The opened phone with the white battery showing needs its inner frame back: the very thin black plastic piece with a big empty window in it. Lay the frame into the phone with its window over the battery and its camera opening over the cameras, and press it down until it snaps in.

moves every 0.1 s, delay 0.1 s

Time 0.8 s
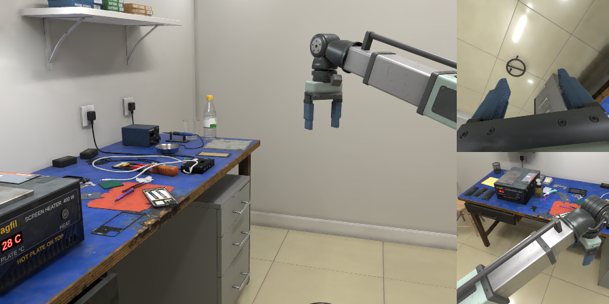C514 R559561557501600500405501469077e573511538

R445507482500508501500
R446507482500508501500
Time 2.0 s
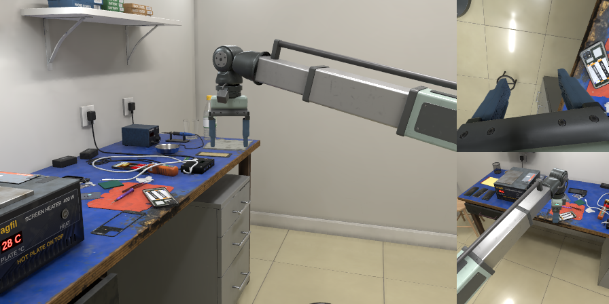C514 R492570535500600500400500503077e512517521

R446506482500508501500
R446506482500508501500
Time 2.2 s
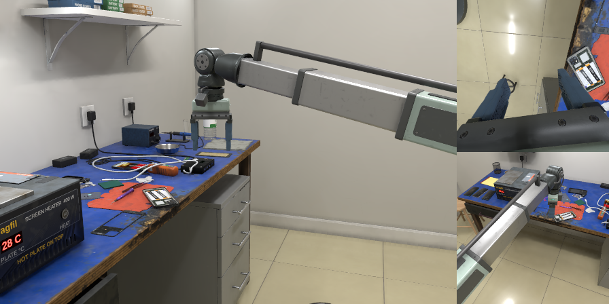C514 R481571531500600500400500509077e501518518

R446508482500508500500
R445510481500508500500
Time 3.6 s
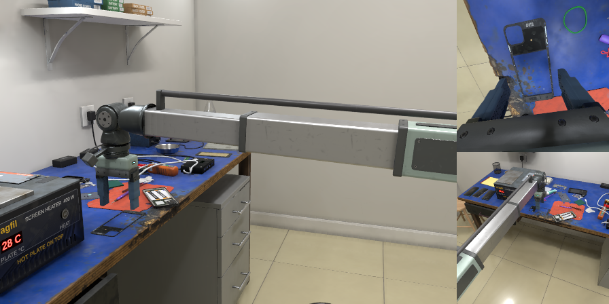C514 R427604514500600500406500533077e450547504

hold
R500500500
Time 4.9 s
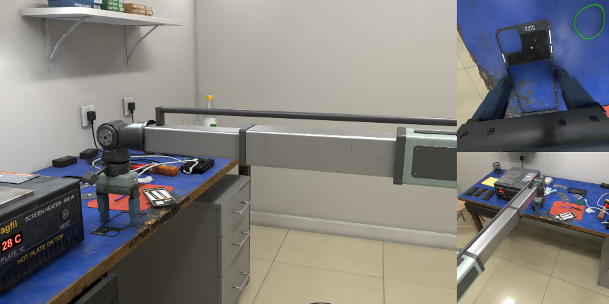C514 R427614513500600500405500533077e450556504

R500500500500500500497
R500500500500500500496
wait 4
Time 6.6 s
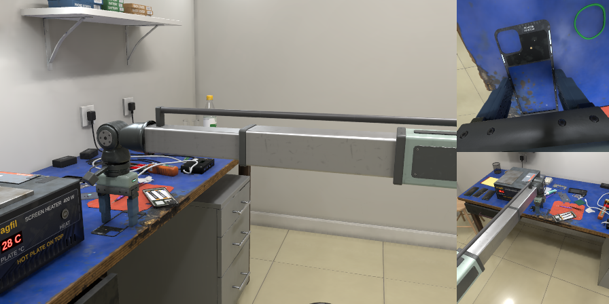C514 R427613513500600500405500533069e450555504

R506478514500494500500
R510481525500490500500
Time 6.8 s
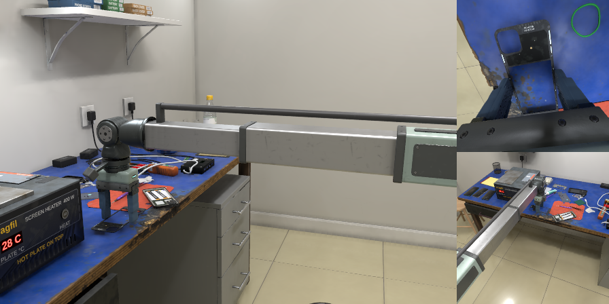C514 R428609515500600500405500530069e451551506

R514487536500486500500
R517494542500484500500
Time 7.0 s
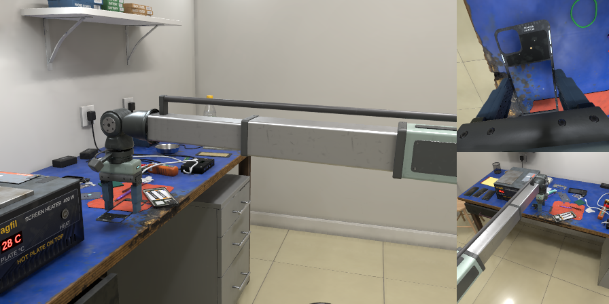C514 R430606521500600500403500523069e454548512

R518498542500483500500
R518501543500483500500
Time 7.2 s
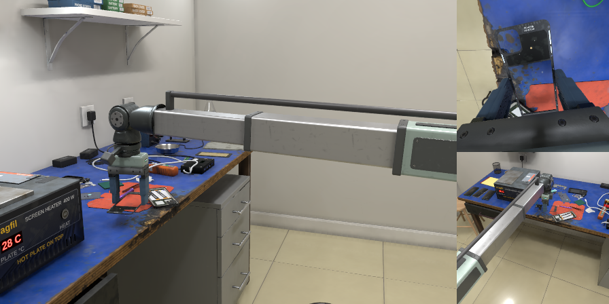C514 R434605529500600500401500511069e457548520

R518501544500483500500
R518501543500483500500
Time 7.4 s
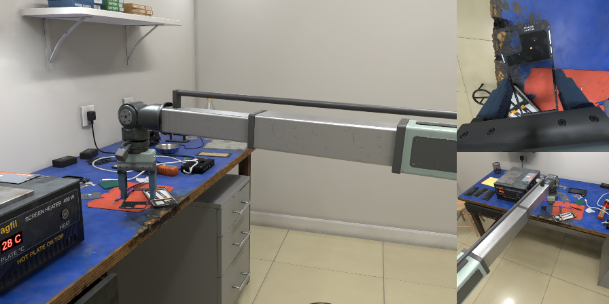C514 R438605538500600500400500499069e461548529

R517501542500483500500
R515504537500483500500
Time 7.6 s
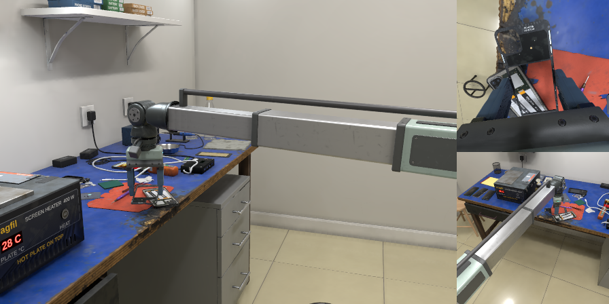C514 R442605547499600500401499486069e464548537

R512506530500485499500
R509507521501489499500
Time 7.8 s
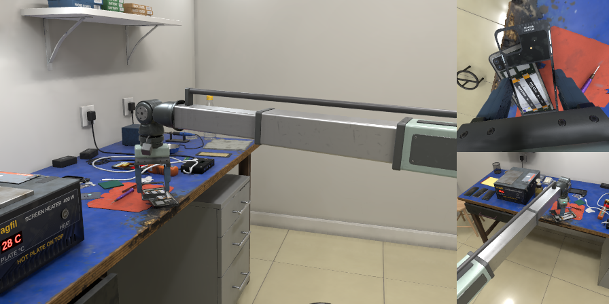C514 R444606554499600499403499474069e466549543

R505506512501493500500
R502504505500496500500
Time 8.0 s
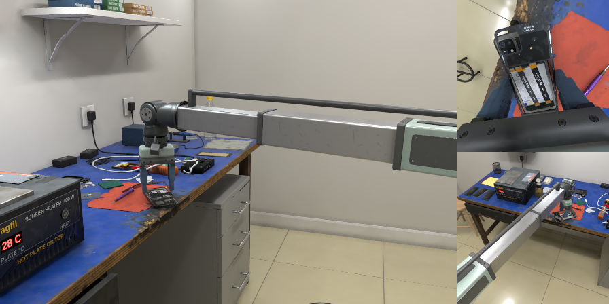C514 R446607558500600500405500468069e467551545

hold
R500499500500500500500
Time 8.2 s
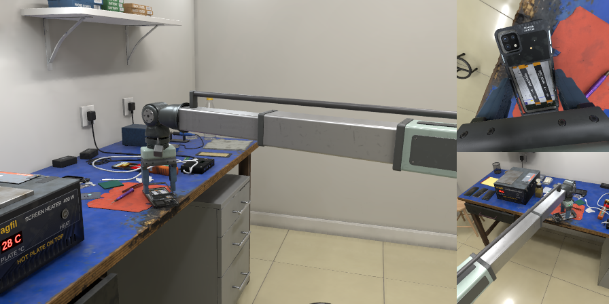C514 R446608559500600500406500465069e467551545

hold
R500500500
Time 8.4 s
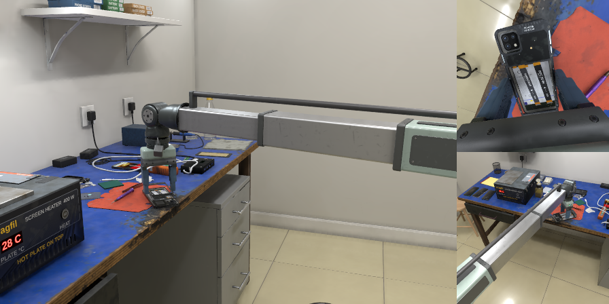C514 R447608559500600500406500466069e467551545

hold
hold
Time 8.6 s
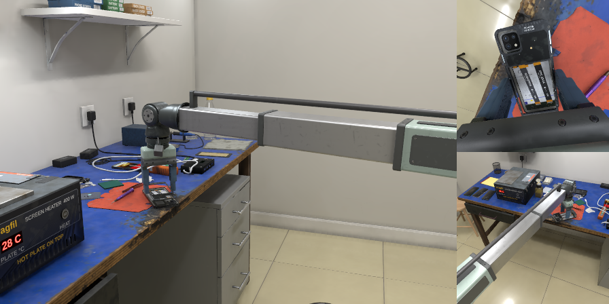C514 R447608559500600500406500466069e467551545

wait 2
R499503500500498500500
R499505500500496500500
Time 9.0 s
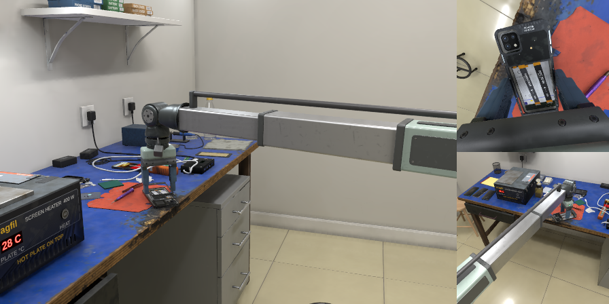C514 R446608559500600500406500466069e467551545

R499506500
R500505500
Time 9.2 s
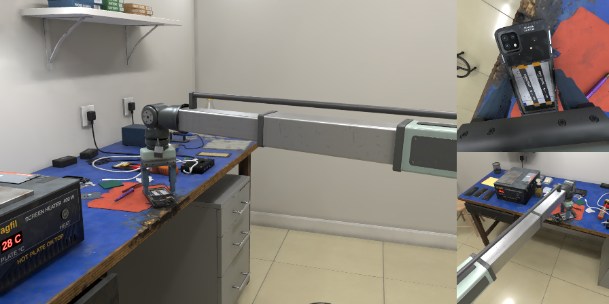C514 R446609559500600500407500462069e467552545

R500506500
R500505500
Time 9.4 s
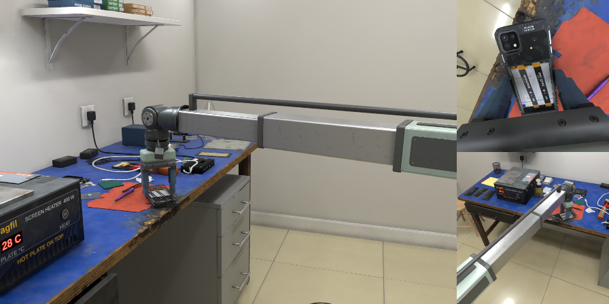C514 R446610559500600500407500462069e467553545

R500504500
R500503500
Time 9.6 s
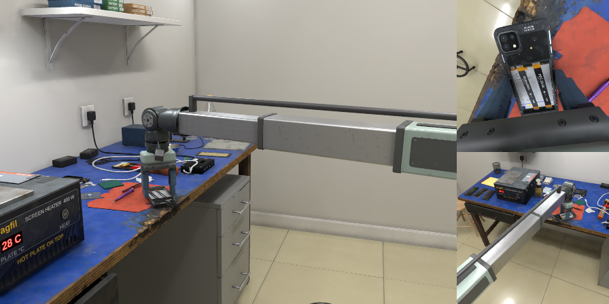C514 R446611559500600500407500462069e467554545

hold
R500501500500500500503
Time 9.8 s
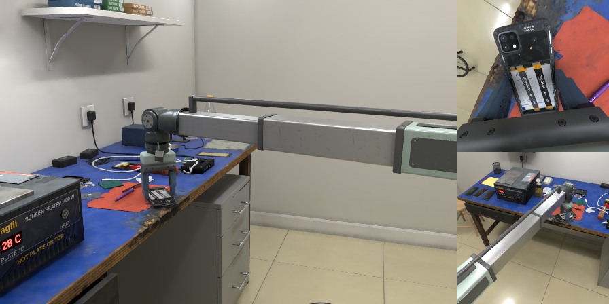C514 R446612559500600500407500462069e467554545

hold
hold
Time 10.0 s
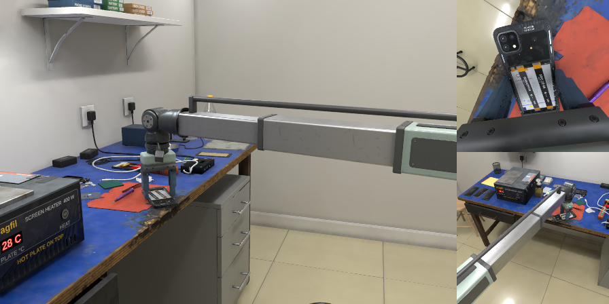C514 R446612559500600500407500462070e467554545

R500501500
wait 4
R500497500
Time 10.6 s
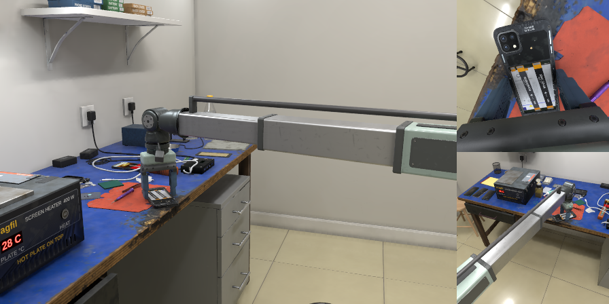C514 R446612559500600500407500462071e467554545

R500494500500500500478
hold
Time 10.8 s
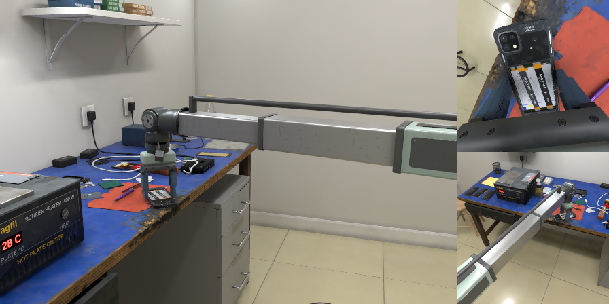C514 R446611559500600500407500462072e467553545

hold
hold
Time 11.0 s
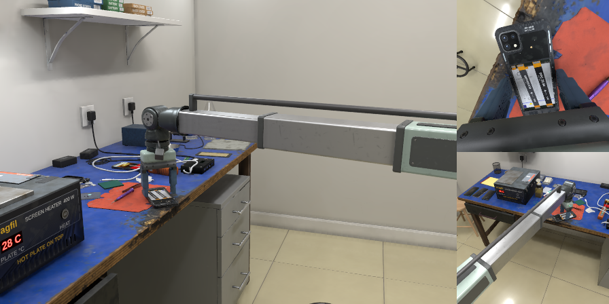C514 R446610559500600500407500462072e467553545

hold
hold
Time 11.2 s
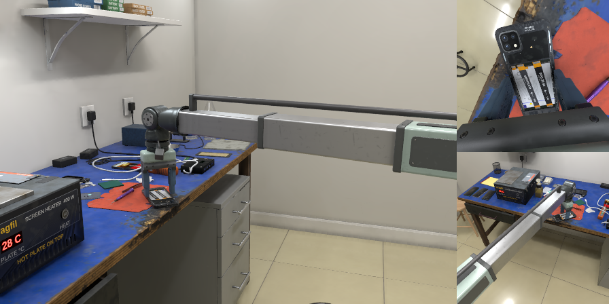C514 R446610559500600500407500462057e467553545

hold
hold
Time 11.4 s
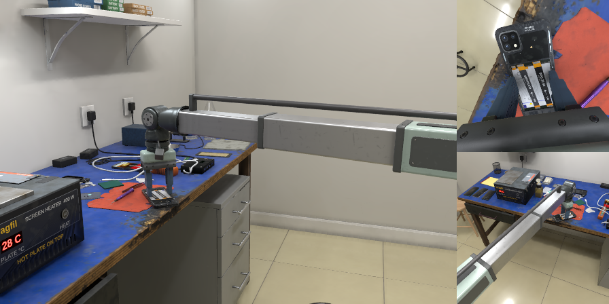C514 R446610559500600500407500462049e467553545

R499500500500500500496
hold
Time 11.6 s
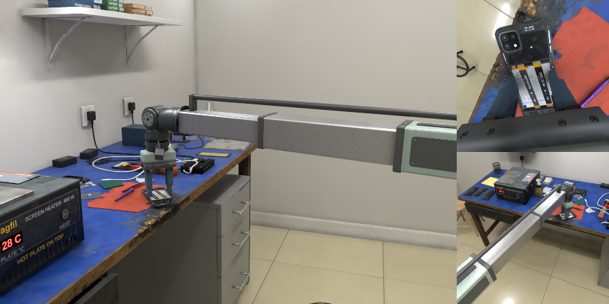C514 R446610559500600500407500462045e467553545

R500500500
R501502500
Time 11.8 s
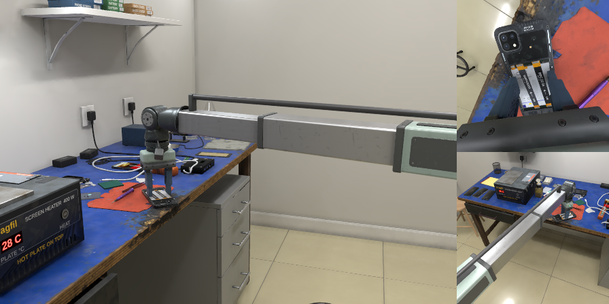C514 R446610559500600500407500462045e467553545

R500505500
R500506500
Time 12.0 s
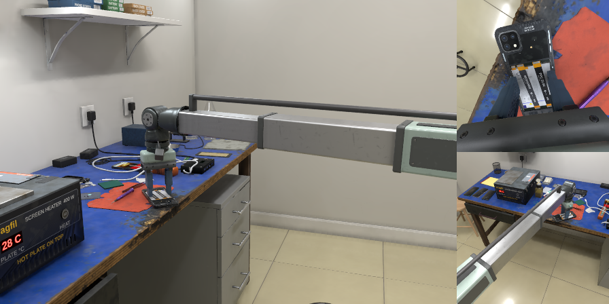C514 R446611559500600500407500462045e467554545

R500504500
R500504500500499500500
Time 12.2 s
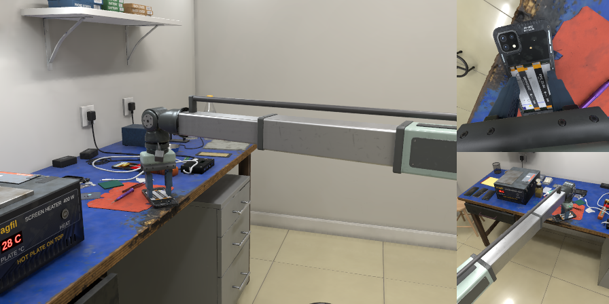C514 R446612559500600500407500462045e467554545

R500505500
R500507500
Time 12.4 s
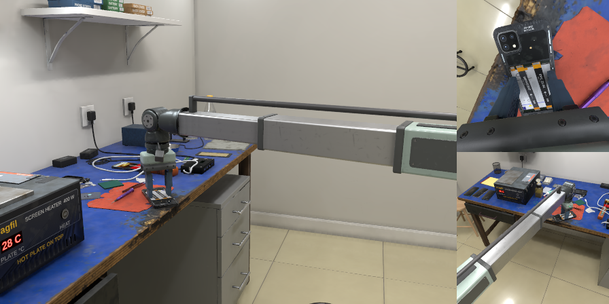C514 R446612559500600500408500462046e467554545

R500509500500499500500
R500512500
R500514500
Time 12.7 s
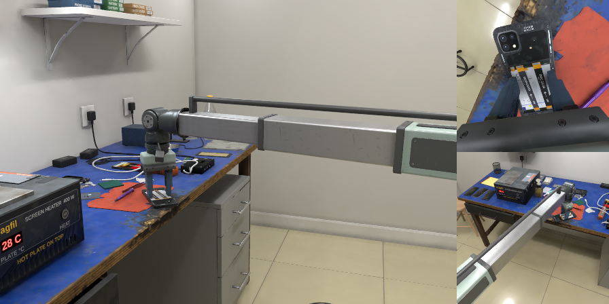C514 R446612559499600500408499462046e467555545

R500515500
R500516500
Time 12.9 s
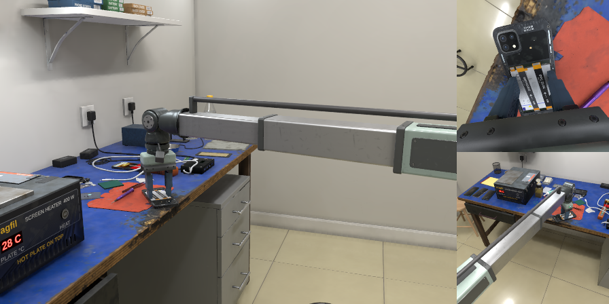C514 R446612559499600500408499461046e467555545

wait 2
R500508500
R500499500
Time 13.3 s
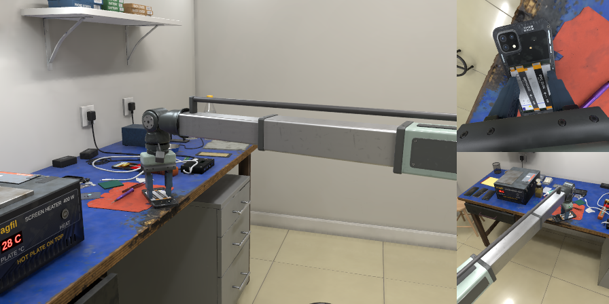C514 R446612559499600500408500461046e467555545

R500488500
R500477500500500500540
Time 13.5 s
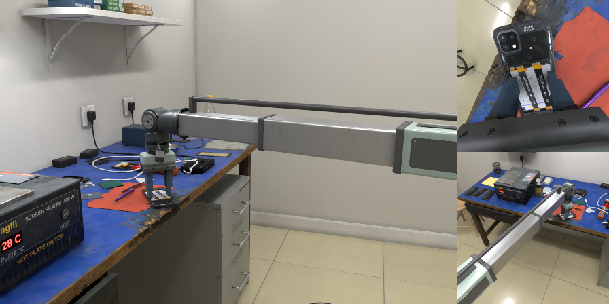C514 R446611559500600500408500461045e467553545

R500468500500500500540
R500463500500500500540
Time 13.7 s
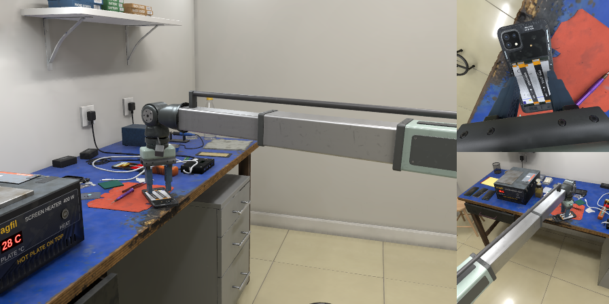C514 R446604559500600500408500461045e467548545

R500464500500500500540
R500470500500500500540
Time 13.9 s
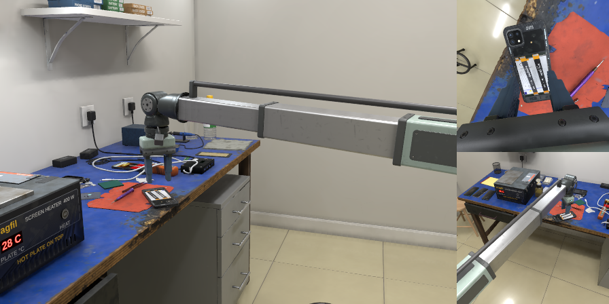C514 R446597559500600500408500461045e467541545

R500477500500500500540
R500486500500500500540
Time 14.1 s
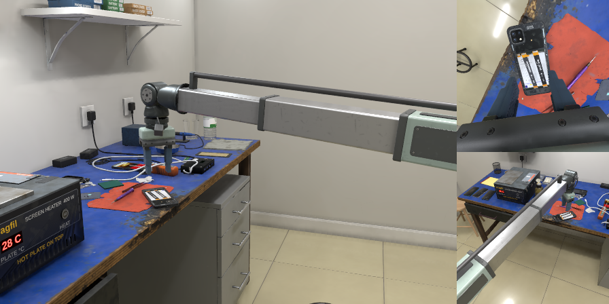C514 R446592559500600500408500461057e467536545

R500492500500500500537
hold
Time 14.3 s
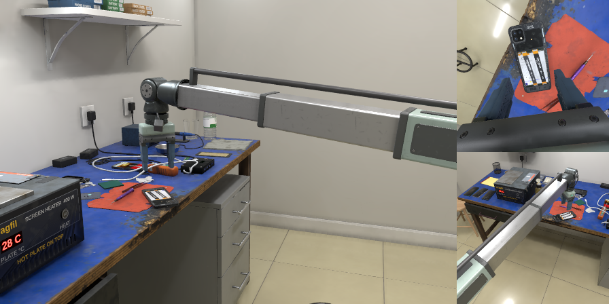C514 R446590559500600500408500461075e467534545

hold
hold
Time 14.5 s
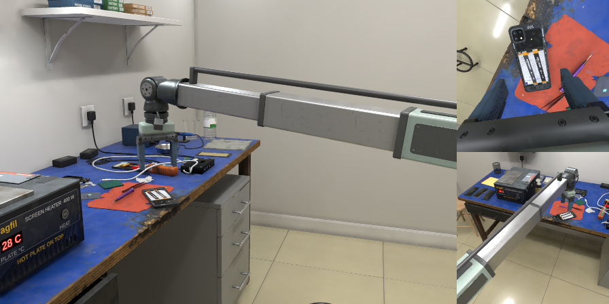C514 R446590559500600500408500461093e467534545

hold
hold
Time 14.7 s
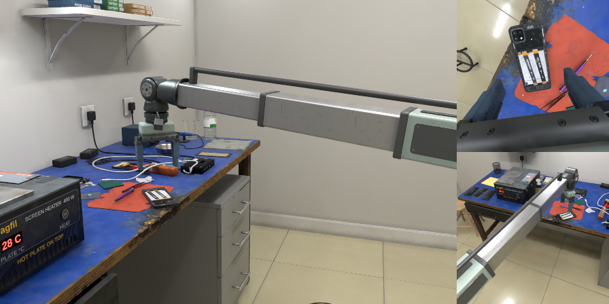C514 R446590559500600500408500461094e467534545

hold
hold
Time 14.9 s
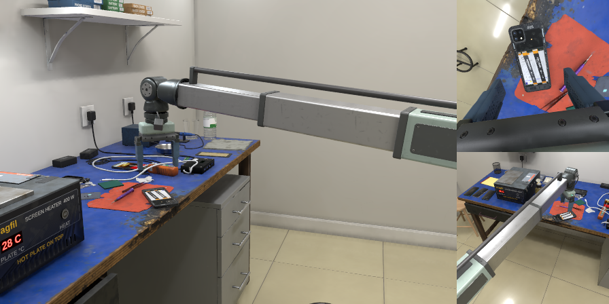C514 R446590559500600500408500461094e467534545

hold
hold
